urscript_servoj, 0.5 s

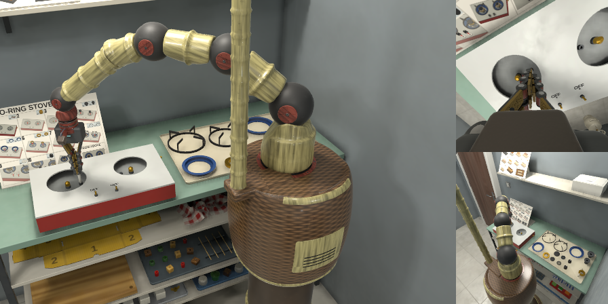R joints -50 54 22 53 0 51 73, 514 588 122, -1 0 -100, -39 -92 0, 0. Torso joints 408. Base. Camera -943 639 1079, 76 -34 -55, -40 -92 1
servoj([-0.8802, 0.9422, 0.3841, 0.9304, 0.0039, 0.8830, 1.2824])
rq_move(255)
set_torso([0.408])
set_base([0.000, 0.000, 0.0000])

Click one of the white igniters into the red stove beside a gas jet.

servoj([-0.8804, 0.9767, 0.3901, 0.9148, 0.0039, 0.8589, 1.2825])
set_base([0.000, 0.000, -0.0002])
